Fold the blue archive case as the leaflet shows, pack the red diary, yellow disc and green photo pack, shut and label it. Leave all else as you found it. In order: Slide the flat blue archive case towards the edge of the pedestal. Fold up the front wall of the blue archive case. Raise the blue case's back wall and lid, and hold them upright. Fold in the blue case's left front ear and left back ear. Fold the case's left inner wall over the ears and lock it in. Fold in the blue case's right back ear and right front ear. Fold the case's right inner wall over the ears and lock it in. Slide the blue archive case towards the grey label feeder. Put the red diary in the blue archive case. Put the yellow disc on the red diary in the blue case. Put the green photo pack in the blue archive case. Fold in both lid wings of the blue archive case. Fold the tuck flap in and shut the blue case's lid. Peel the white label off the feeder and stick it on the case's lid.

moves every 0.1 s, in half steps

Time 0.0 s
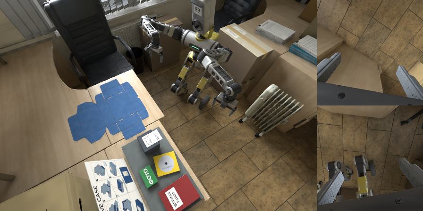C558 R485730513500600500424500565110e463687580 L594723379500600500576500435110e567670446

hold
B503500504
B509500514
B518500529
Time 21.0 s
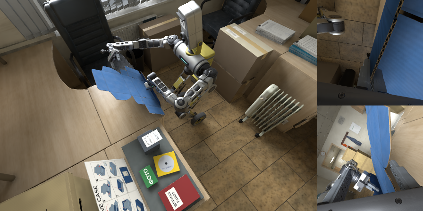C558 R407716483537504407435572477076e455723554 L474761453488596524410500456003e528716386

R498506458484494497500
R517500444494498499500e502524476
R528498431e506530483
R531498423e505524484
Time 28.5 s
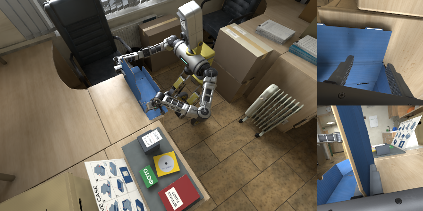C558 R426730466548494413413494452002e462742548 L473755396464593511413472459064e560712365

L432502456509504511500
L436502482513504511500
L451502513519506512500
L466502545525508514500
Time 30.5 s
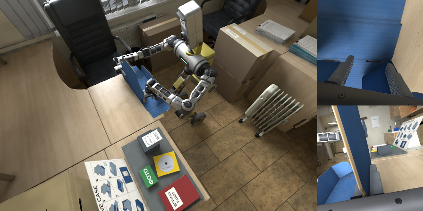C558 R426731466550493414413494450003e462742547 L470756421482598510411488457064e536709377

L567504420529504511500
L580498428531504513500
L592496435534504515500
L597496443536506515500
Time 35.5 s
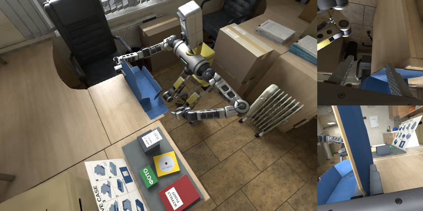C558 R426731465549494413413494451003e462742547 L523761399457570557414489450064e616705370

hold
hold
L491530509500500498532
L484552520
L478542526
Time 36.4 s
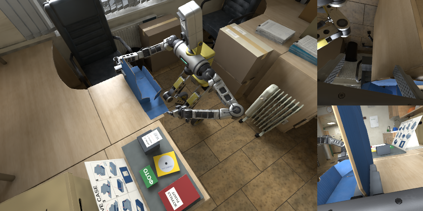C558 R426731465549494413413494451003e462742547 L518767408458570557414490450096e610710368

L484450518
L474434520504502502500
L460424526502500502500e469502489
L449426537498496502500e454506484
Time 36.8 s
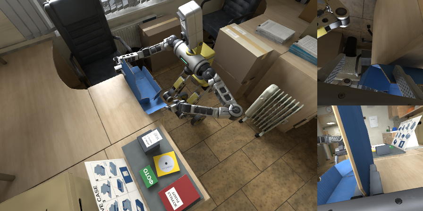C558 R426731465548494413412494452003e462742547 L512752412456569558415489448095e607710367

L444438547492492501500e438512482
L443454557484486501500e422514481
L447466557476482500500e404510483
L455478556472480501500e396506485
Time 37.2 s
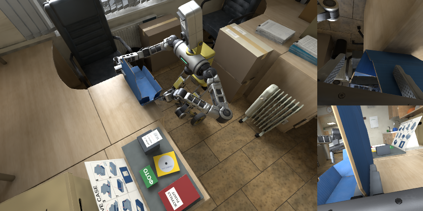C558 R426731466549493413413494452003e462742547 L501743424450576542421481442096e591712363

L461488552472478501500
L464496545470480499500
L465500539468480499500
L465500533472482499500
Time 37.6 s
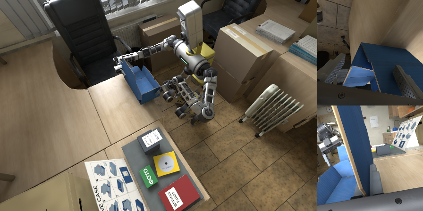C558 R426731466549494413413494452003e462742547 L494742433446583516430466437096e564712364

L464502525478486498500
L461502512484490497500
L458502502488494497500
L458502498490498497500
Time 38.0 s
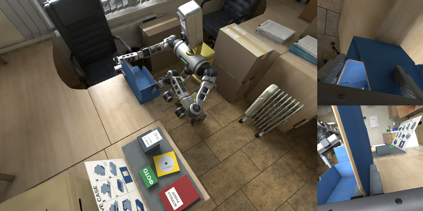C558 R426731466549494413413494452003e462742547 L487742436446584503434460436096e547709370

L460502500492500497500
L463502513489506493500
L465502529487510487500
L466510541487514485500
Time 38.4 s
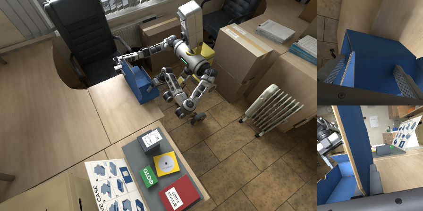C558 R426731466549494413413494452003e462742547 L479742439452588496429459442096e538707376

L466514541489518487500
L473524535491516487500
L480530526495512486500
L490536517499508486500
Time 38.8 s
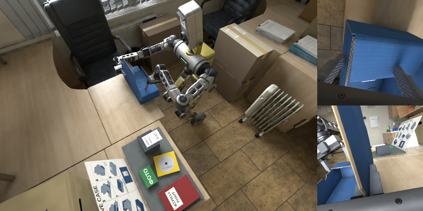C558 R426731466549494413413494452003e462742547 L474745445460591494421462451096e528705384

L499540508503510486500
L526542498498522480500
L549540487490538475500
L554532479482556476500
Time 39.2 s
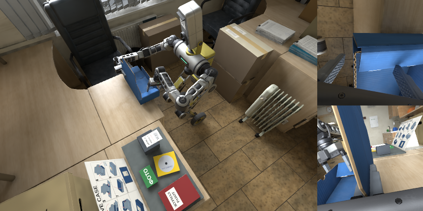C558 R426731466549494413413494452003e462742547 L480753444473596495408473472096e529708384

L544520472480566482500e524486476
L529512467479570486500
L515506466477572488500
L495504466473572492500
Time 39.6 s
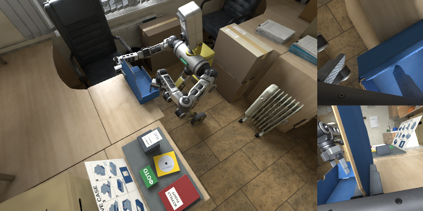C558 R426731466549494413413494452003e462743547 L486755438478597492406481527096e533705380

L477504464473572494500
L456504458474570496500
L442504455472570499500
L425506453474566498500e493482507
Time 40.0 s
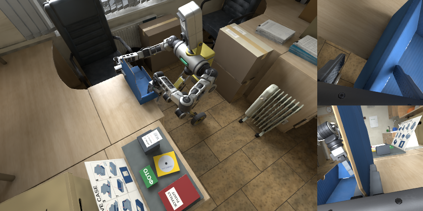C558 R426731466548494413413494452003e462743548 L476756429473595485433493573096e534702379

L422508455478558498500
L447508471486536499500
L479506490
hold
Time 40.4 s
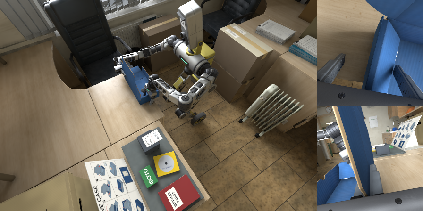C558 R426731466548494413412494452002e462742548 L467756424470594483450500587096e532700380

hold
L498502500500500500460
L498502500500500500460
L500502498498500500460
L500502498498500498460
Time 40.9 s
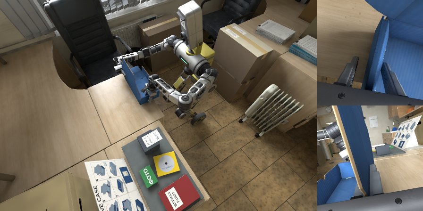C558 R426731466548494413412494452002e462742548 L467756424470594483450500587045e532700380

L498502498500500498463
L501504494500498498500
R500526500 L498504500500498500497
hold
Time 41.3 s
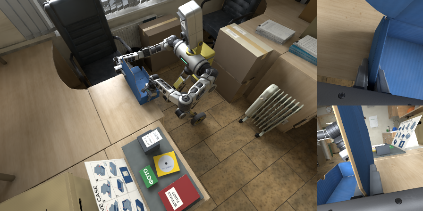C558 R426731465548494413412494452002e462742547 L467756424470594483450499587009e532700380

L498502500500498498497
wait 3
L496510500
L494526503
L492540503
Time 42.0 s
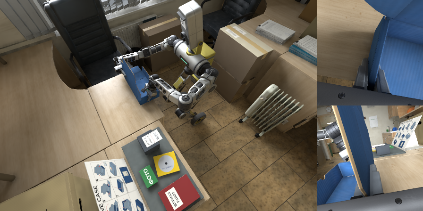C558 R426731465548494413412494452003e462742547 L467757424469594483450500587010e532701380

L492556505500500498504
L492556505
L495544507
L494532505
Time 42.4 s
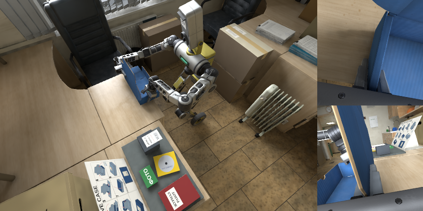C558 R426731465548494413412494452002e462742547 L467760424471594483451500587010e532702381

L494516505
L494510505
hold
hold
R498526500504500498540 L493508507
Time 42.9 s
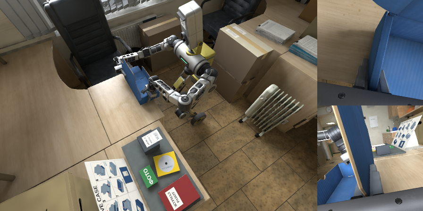C558 R426731465548494413412494452002e462742547 L467760424471594483451500587009e532702380

R498526500504500498540
R498506500500500500540
R502498500500500500540
R500502500500500500540
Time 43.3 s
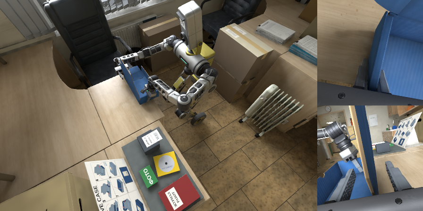C558 R426734465548495413412495452075e463743548 L466760425471594483451500587009e531702381

R500502500500500500521
hold
hold
R490508517513500507500
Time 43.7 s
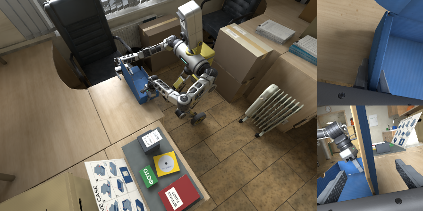C558 R426734465548495413412495452096e463743548 L466760425471594483450500587009e531702381

R474520545532500519500
R466528563545502530500
R470534563547504536500
R481540556546506540500
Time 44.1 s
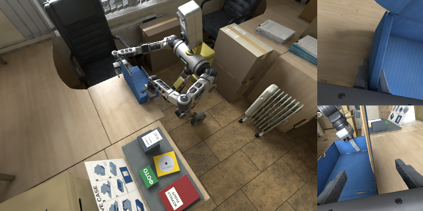C558 R420739477545529415413492451096e460734554 L466760425471594483450500587009e531702381

R490548545542508542500
R498552538540508543500e516472561
R501550536540508543500
R509542531538510539500
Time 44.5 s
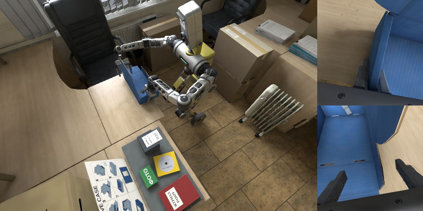C558 R419749486525565428415479452096e463728567 L466760425471594483450500587009e531702381

R518532522531510531500
R530522515528508525500
R539518510528508522500
R545514504530508515500
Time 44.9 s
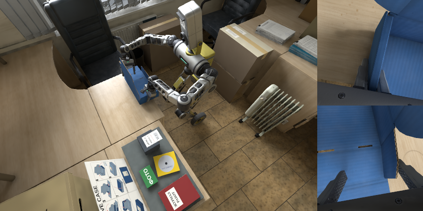C558 R425754490505583444416472453096e467723576 L466760425471594483450500587009e531702381

R550510497533508507500
R549508489534506501500
R547508482536504497500
R546510472536504497500
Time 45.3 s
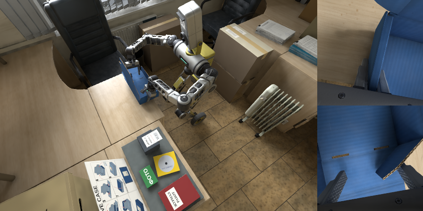C558 R435756488500594466415482451096e463724570 L466760425471594483450500587009e531702381

R547510462536504501500
R542508452531504505500
R533504445523502510500
R510502475511500505500e483482467
